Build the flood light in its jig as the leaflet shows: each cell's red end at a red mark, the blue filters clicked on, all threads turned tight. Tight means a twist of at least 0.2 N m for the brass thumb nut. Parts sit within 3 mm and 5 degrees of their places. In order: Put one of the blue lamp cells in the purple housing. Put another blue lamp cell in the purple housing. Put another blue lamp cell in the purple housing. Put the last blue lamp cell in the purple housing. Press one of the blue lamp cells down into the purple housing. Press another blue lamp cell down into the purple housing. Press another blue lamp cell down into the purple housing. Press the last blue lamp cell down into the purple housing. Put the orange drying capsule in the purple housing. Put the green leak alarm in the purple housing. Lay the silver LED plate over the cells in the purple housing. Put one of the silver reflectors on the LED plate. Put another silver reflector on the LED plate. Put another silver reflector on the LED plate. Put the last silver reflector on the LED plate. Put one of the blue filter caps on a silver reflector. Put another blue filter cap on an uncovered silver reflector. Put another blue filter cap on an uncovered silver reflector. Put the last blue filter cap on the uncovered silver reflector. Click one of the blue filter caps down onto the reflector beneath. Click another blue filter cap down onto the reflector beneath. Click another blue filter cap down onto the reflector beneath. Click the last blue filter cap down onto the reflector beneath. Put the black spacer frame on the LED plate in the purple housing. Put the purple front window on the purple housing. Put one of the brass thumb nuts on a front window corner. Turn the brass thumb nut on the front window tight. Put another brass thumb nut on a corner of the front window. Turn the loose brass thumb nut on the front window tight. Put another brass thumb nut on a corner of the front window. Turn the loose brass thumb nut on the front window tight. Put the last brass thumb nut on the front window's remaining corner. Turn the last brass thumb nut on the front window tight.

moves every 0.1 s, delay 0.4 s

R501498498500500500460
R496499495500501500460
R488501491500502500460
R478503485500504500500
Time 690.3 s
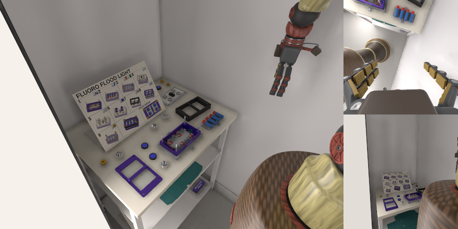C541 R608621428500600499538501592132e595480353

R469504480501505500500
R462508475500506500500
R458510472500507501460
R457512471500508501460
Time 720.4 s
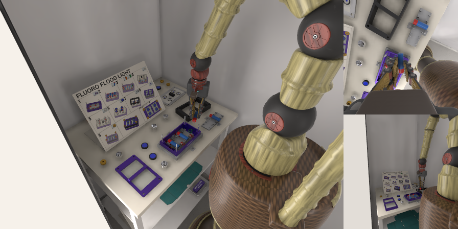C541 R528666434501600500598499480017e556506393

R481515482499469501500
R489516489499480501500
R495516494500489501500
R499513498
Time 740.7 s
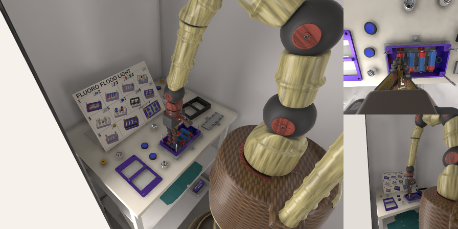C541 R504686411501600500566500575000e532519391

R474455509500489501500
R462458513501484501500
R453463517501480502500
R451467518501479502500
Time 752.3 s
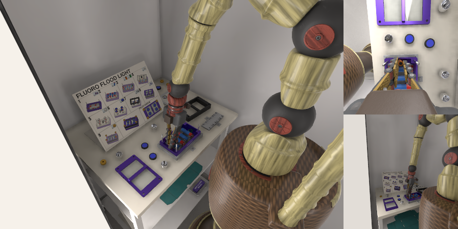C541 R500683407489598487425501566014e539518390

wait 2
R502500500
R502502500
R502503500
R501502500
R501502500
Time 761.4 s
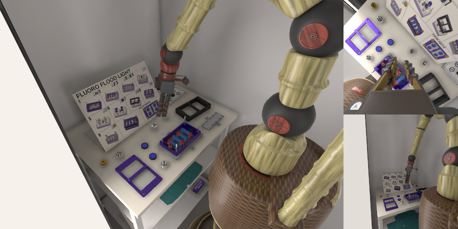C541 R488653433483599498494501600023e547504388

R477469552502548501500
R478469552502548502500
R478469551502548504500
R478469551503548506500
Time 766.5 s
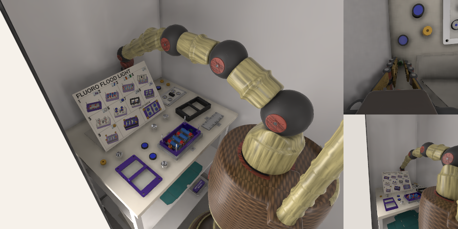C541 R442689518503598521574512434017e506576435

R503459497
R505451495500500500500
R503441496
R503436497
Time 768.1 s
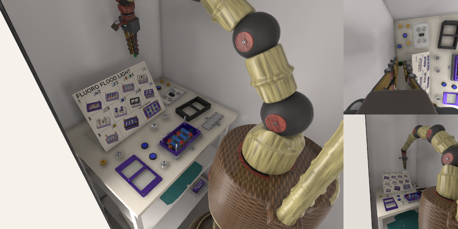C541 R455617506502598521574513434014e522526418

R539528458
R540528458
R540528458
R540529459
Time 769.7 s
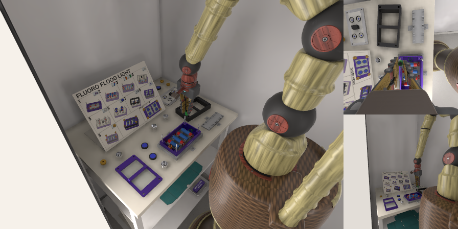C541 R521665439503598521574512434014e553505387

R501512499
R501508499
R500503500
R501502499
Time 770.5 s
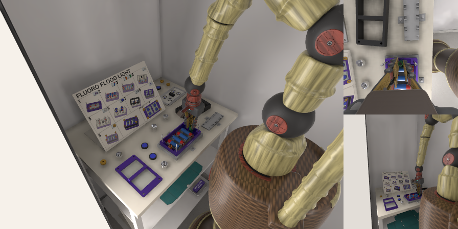C541 R526682435503598521574512434014e550519391

hold
hold
R501499501
hold
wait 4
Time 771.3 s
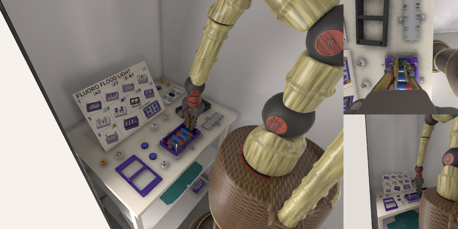C541 R526683435503598521574512434014e550519391

hold
R501500499
R501502499
R501503499
R501502499
R501502499
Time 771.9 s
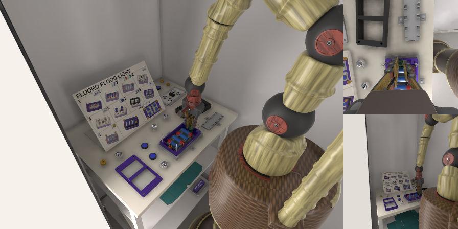C541 R526683435503598521574512434014e550519391

R501502499
hold
hold
R501498500
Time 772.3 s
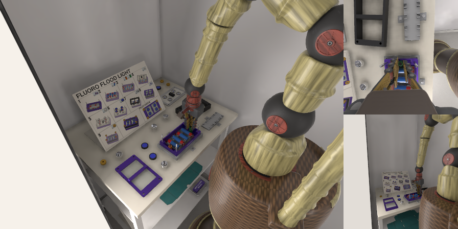C541 R526684435503598521574512434014e550520391

R500496499
R500495499
R500496499
hold
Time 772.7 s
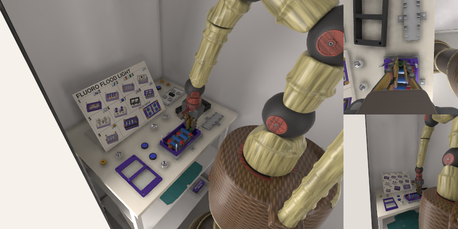C541 R526685435503598521574512434014e550521391

R501500499
R501501499
R501502499
hold
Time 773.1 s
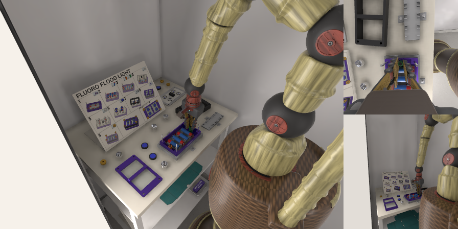C541 R525684435503598521574512434014e550520391

R500500499
hold
hold
R501499500500500500510
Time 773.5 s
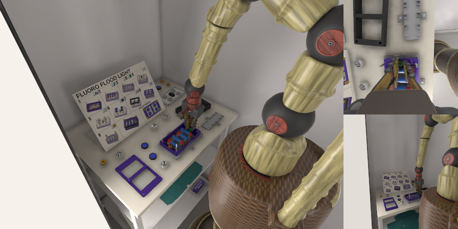C541 R526685435503598521574512434014e550521391

R501499500500500500509
hold
hold
hold
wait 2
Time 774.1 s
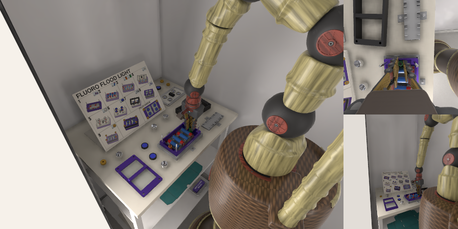C541 R525685435503598521574512434014e550521391

hold
R501489499
R500477500500499500505
R499464503499498499500
R498459509497495498500
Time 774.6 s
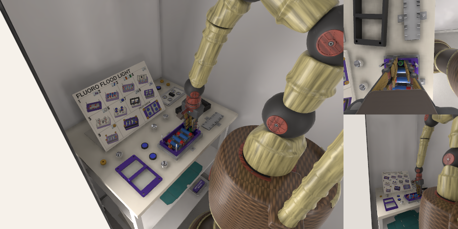C541 R525685435503598521574512434023e550521391

R493466526497486497500
R489479542496477496500
R486492552496472496500
R485500554495470497500
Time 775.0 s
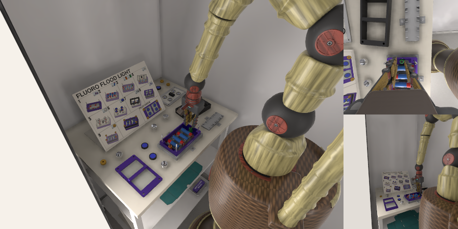C541 R525676435503598521575511435023e551514390

R486503555495469497500
R486504556495468497500
R485506556496467498500
R484507556497466499500
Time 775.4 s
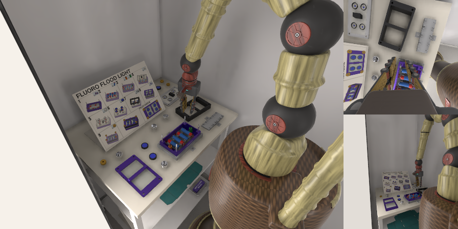C541 R520667451502599516591504459028e548507400

R484508556497466500500
R485510555498467500500
R486511553498468499500
R486510551499470499500
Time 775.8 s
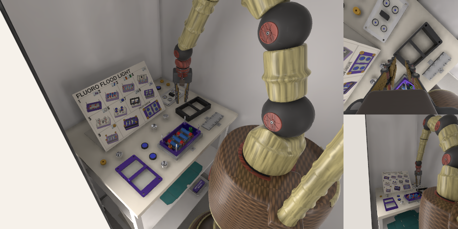C541 R513670475501600508600499504028e544515418

R487510544499474499500
R490510536500478499500
R494511524500484499500
R497512513501491500500
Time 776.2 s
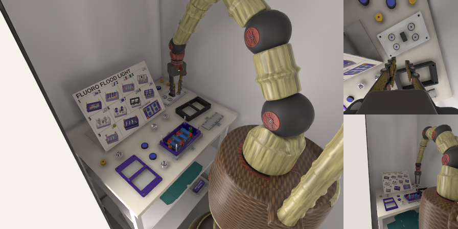C541 R506675499499600501586500550028e541530433

R499511504501496500500
R500508500
R501505499
R501503499
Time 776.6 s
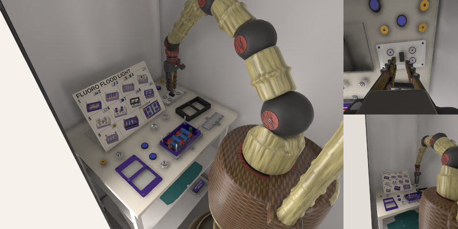C541 R501680516501600498566501575028e538544443

hold
hold
hold
hold
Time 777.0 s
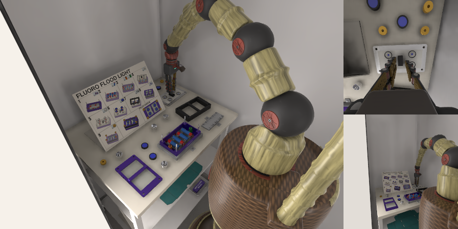C541 R501685517501600499563500578028e537548445

hold
R500498498
R500497497
hold
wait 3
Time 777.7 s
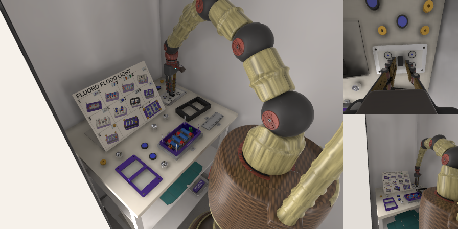C541 R501685517501600499563500578028e537548445

hold
R501498499
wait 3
R501504499
R501510499
R501511498
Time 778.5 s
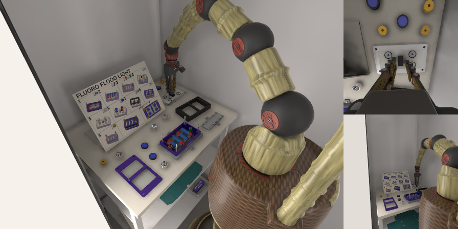C541 R501685517501600499563500578028e537548445

R500507499501500500482
R500503499
R501501498
hold
hold
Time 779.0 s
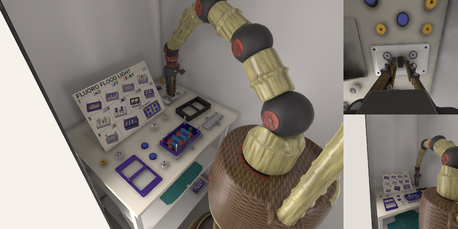C541 R501689517501600499563500578028e536551446

hold
hold
hold
hold
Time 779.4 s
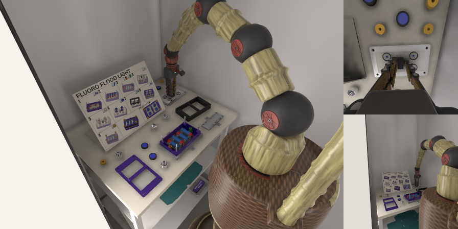C541 R501690517501600500563499578023e536551446

R502489498
R504479495
R512469486
R522465474
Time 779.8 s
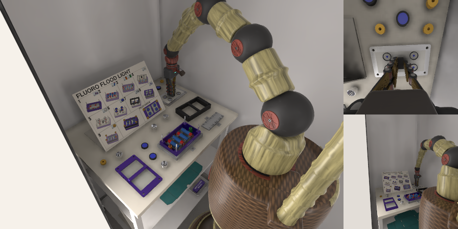C541 R501690517501600500563499578018e536551446

R528461467
R529460462499500500500
R529467457
R527474452
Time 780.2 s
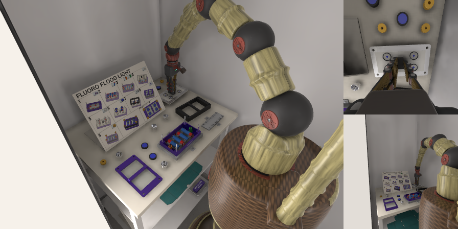C541 R503684515501600500563499578017e538544443

R524482447
R520486444
R515490440499501500500e505476472
R508491439e502478472
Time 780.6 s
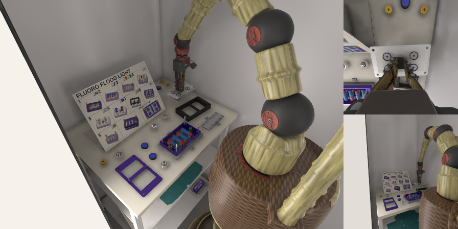C541 R515669499500600501563499578017e546525432

R501492439499501500500e499481471
R495493439499501499500e496485470
R488493440499501500500e493488469
R482494441499501500500e491490471
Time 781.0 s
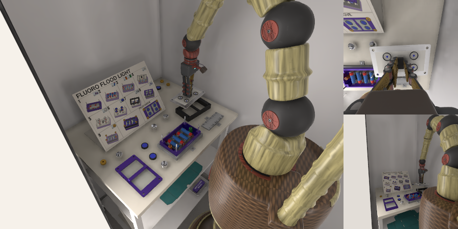C541 R524664476500600500563500577017e552512418

R478495445e488493474
R476496450499501500500
R477499459
R481501467499501501500
